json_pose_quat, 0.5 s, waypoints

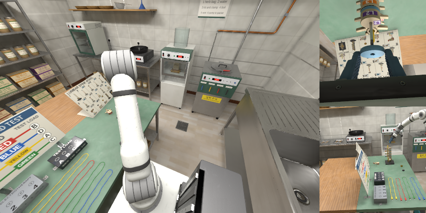R 522 -463 305, 59 0 -81, 0 100 0, 44. Base. Head -68 43. Camera -45 73 777, 28 -68 -68, -93 -38 0
{"arm": {"position": [0.522, -0.463, 0.305], "rotation": [0.308, -0.001, 0.952, 0.001], "gripper": 0.044}, "base": [0.000, 0.000, 0.000], "head": [-1.184, 0.743]}

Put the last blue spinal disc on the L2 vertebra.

{"arm": {"position": [0.521, -0.463, 0.264], "gripper": 0.035}}
